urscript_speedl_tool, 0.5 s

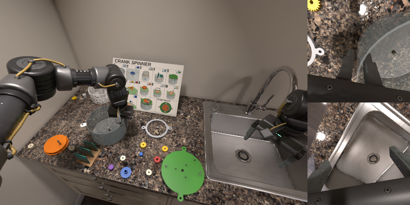R 377 462 251, 0 100 0, -54 0 84, 110. L -153 599 466, 0 100 0, -99 0 13, 18. Base. Camera 675, 0 69 72, 100 0 0

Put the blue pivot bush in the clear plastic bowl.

speedl(in_tool([0.000, 0.000, 0.000, 0.00, 0.00, 0.00]), a=5) # right
rq_move(0) # right
speedl(in_tool([0.038, -0.011, -0.184, 0.01, 0.02, 0.10]), a=5) # left
rq_move(213) # left
set_base([0.000, 0.000, 0.000])
